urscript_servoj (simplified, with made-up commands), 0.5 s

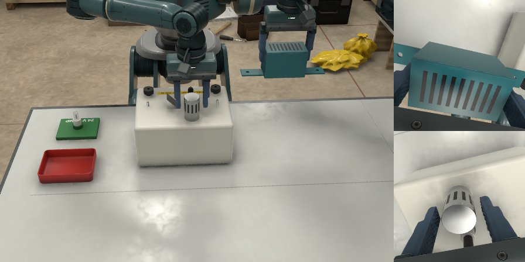R joints 105 5 -97 64 -75 91 -121, 522 15 168, 0 1 -100, 0 -100 -1, 53. L joints 128 48 -111 97 116 -95 45, 449 246 248, 1 0 -100, -1 -100 0, 100. Torso joints 253. Base. Camera 1488 -36 790, -81 5 -59, 6 100 0
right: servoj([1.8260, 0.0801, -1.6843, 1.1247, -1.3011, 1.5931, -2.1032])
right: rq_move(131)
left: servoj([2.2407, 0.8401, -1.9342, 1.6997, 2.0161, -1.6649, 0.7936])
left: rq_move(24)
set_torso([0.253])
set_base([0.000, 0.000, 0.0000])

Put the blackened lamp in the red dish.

right: servoj([1.8889, 0.1538, -1.6411, 1.3472, -1.2624, 1.6137, -1.9479])
right: rq_move(170)
left: servoj([2.2415, 0.8397, -1.9338, 1.6991, 2.0166, -1.6657, 0.7935])
left: rq_move(38)
